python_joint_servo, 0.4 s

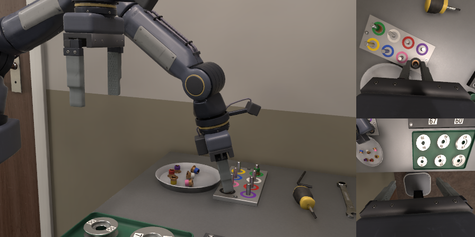R joints -24 40 11 80 -25 73 43, 483 -5 237, 0 0 -100, 0 -100 0, 110. L joints -5 65 -9 62 -25 42 33, 675 194 29, 25 7 -97, 27 -96 0, 26. Torso joints 528. Camera 761 -518 327, -26 94 -22, 96 27 3
right.servo_j([-0.414, 0.702, 0.184, 1.400, -0.433, 1.276, 0.742])
right.gripper.move(0.110)
left.servo_j([-0.095, 1.131, -0.153, 1.080, -0.429, 0.728, 0.571])
left.gripper.move(0.026)
torso.move(0.528)

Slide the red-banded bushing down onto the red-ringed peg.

right.servo_j([-0.415, 0.701, 0.184, 1.401, -0.433, 1.275, 0.743])
left.servo_j([-0.126, 1.038, -0.179, 1.180, -0.424, 0.732, 0.619])
